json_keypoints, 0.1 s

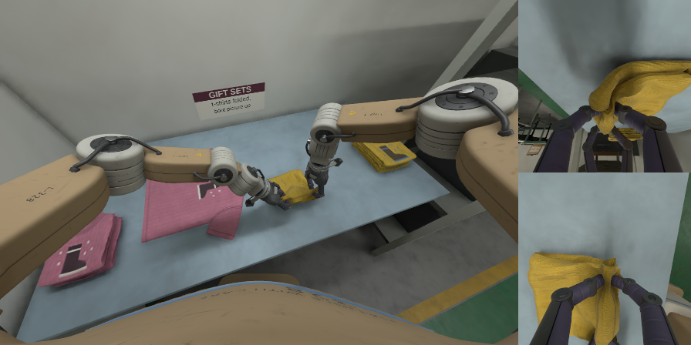R 438 -201 67, 0 -12 -99, -95 -32 3, 5, tips 0 -7 144, 0 15 144. L 398 -98 65, 18 -59 -79, 94 33 -3, 6, tips 0 15 144, 0 -7 143. Base. Head 0 52. Camera 95 -1 620, 61 0 -79, 0 -100 0
{"right": {"points": [437.8, -186.7, 186.0, 449.9, -196.5, 66.4, 426.6, -204.5, 67.2], "thumb": [0.0, -6.7, 144.1], "index": [0.0, 14.6, 144.1]}, "left": {"points": [377.0, -26.9, 160.0, 410.6, -93.4, 65.0, 386.4, -101.9, 65.9], "thumb": [0.0, 15.3, 144.0], "index": [0.0, -7.0, 143.1]}, "base": [0.0, 0.0, 0.000], "head": [0.002, 0.908]}

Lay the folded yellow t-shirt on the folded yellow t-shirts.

{"right": {"points": [445.8, -184.4, 204.3, 454.6, -194.9, 84.6, 435.7, -201.4, 85.5], "thumb": [0.0, 14.3, 132.1], "index": [0.0, -15.6, 128.0]}, "left": {"points": [384.4, -24.1, 178.4, 414.5, -91.9, 83.5, 395.6, -98.5, 84.4], "thumb": [0.0, -5.7, 133.8], "index": [0.0, 19.7, 127.5]}, "base": [0.0, 0.1, 0.000]}
